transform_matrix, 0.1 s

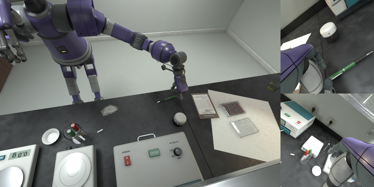R 355 26 384, 0 0 -100, 100 0 0, 96, tips 15 -12 123, 21 106 124, 4 106 125, -13 107 122. L 413 632 21, 0 0 -100, -99 -16 0, 15, tips 18 -26 106, 18 -68 107, 6 -44 74, -10 -40 66. Camera 780 295 654, -54 17 -82, 22 97 5
right matrix: 0.001 1.000 0.001 0.355 1.000 -0.001 -0.001 0.026 -0.001 0.001 -1.000 0.384; gripper: 0.096; thumb: 0.015 -0.012 0.123; index: 0.021 0.106 0.124; middle: 0.004 0.106 0.125; ring: -0.013 0.107 0.122
left matrix: 0.164 -0.986 -0.003 0.413 -0.986 -0.164 -0.003 0.632 0.003 0.003 -1.000 0.021; gripper: 0.015; thumb: 0.018 -0.026 0.106; index: 0.018 -0.068 0.107; middle: 0.006 -0.044 0.074; ring: -0.010 -0.040 0.066

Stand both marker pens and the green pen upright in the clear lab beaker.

left matrix: 0.164 -0.986 -0.002 0.414 -0.986 -0.164 -0.003 0.632 0.002 0.003 -1.000 0.003
